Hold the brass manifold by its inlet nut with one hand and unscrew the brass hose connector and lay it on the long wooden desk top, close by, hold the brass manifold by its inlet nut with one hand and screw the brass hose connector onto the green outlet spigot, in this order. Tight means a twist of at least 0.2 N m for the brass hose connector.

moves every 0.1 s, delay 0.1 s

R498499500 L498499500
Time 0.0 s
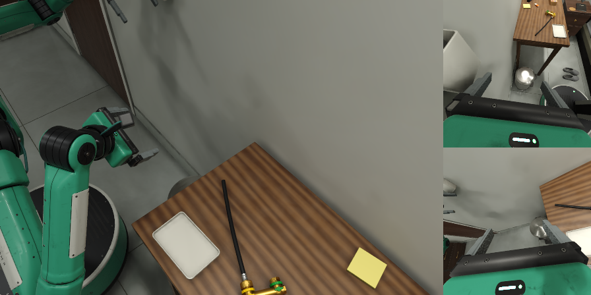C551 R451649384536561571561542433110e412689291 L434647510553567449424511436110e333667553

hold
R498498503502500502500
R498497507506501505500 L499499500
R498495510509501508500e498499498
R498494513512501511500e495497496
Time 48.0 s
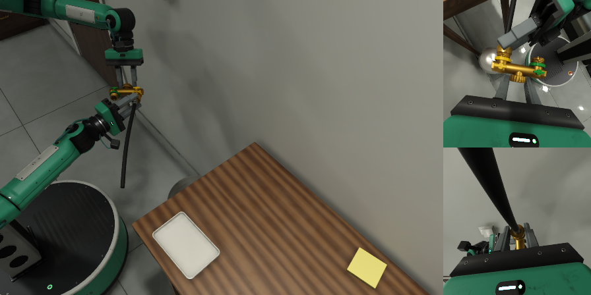C551 R431689454571493570508600502030e346687335 L421692468500590455400500501033e338649534

hold
R499500499499500500511
hold
hold
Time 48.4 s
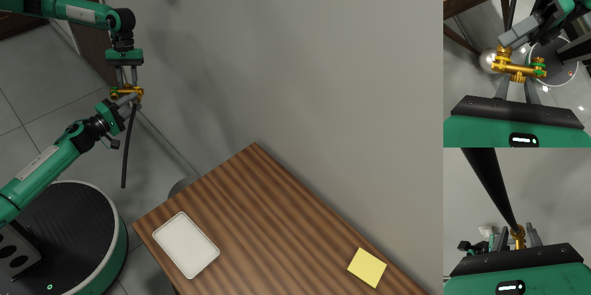C551 R431689454571493570508600502040e346687335 L421692468500590456400500501033e338649534

R500501500500500503500e488500509
R500500500501500507500e477499517
R499498500501501509500e489500508
R499498500500500510500e512501494
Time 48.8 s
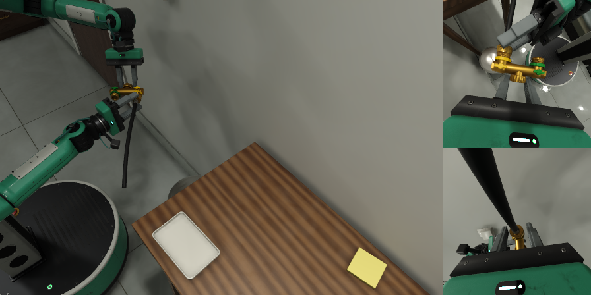C551 R432689454572497570502600502041e341687338 L421692468500590456400500501033e338649534

R500501500500500511500
R500501500500500511500e531502486
R499501500500499510500
R499500500500499510500
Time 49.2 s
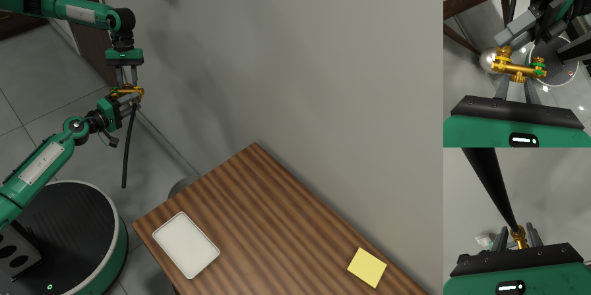C551 R432690454571510570484599502041e349687334 L421692468500590456400500501033e338649534

R499499501500500510500
R499500500500500513500
R500501500501500523500
R500502500501500534500
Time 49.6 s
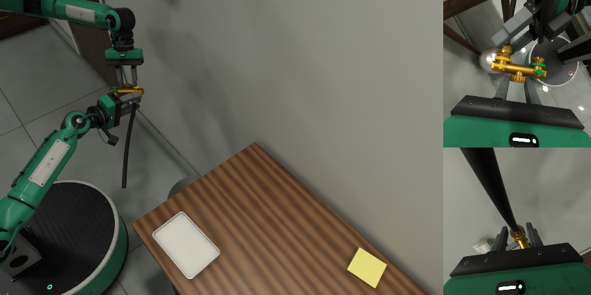C551 R432690454568524570465594502041e361687330 L421692468500590456400500501033e338649534

R498503500500499541500
R497503500500499546500
R496501500500499548500
R495500500501499549500
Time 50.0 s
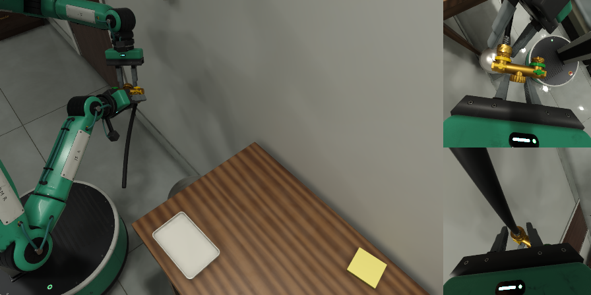C551 R431692454545555571421562503041e384685328 L421692468500590456400500501033e338649534

R495500500501499549500e546487505
R496499500501499550500e538489507
R497498500501499551500e525495512
R496498501501500552500
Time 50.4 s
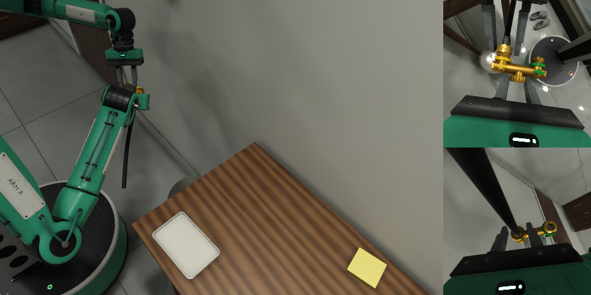C551 R429692454496570571400492501041e403680331 L421692468500590456400500501033e338649534

R495497501501500551500
R495496501501500551500
R496495500501499551500
R496495500502499550500
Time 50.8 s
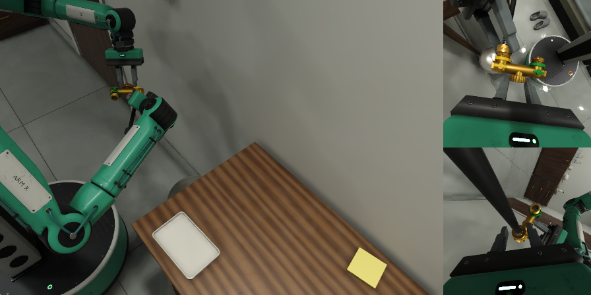C551 R428691454443540572443418501041e406682338 L421692468500590456400500501033e338649534

R497495501501500546500
R498496501501500537500
R498497500501499524476
R498498500500499511500
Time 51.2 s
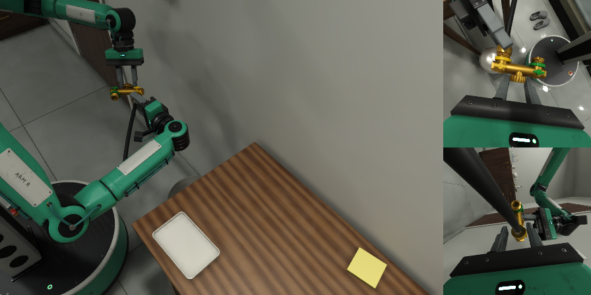C551 R427690454430498572502400499041e402686347 L421692468500590456400500501033e338649534

hold
hold
R498500500500501491500
R499502500500501472500
